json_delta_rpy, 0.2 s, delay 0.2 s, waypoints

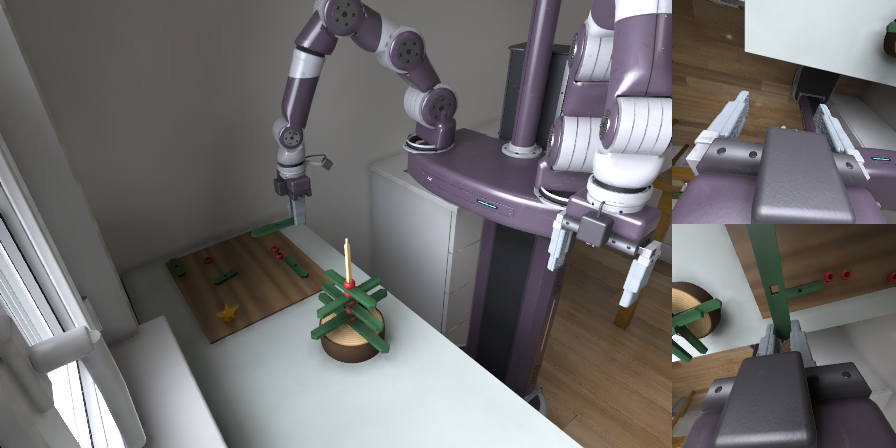R 404 -305 980, 1 -1 -100, -9 -100 1, 21. L 282 346 1120, 0 0 -100, 0 -100 0, 94. Base. Camera 842 544 1529, -47 -71 -52, -81 58 -6

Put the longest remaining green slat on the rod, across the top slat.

{"right": {"position": {"x": -3.5, "y": 87.5, "z": 52.6}, "rotation": {"roll": 0.5, "pitch": 0.6, "yaw": 3.8}, "grip": 0.13}, "left": {"position": {"x": 0.2, "y": -0.3, "z": 0.1}, "rotation": {"roll": -0.1, "pitch": 0.2, "yaw": 0.0}}, "base": {"forward": 0.0, "left": 0.2, "turn_left": 0.0}}
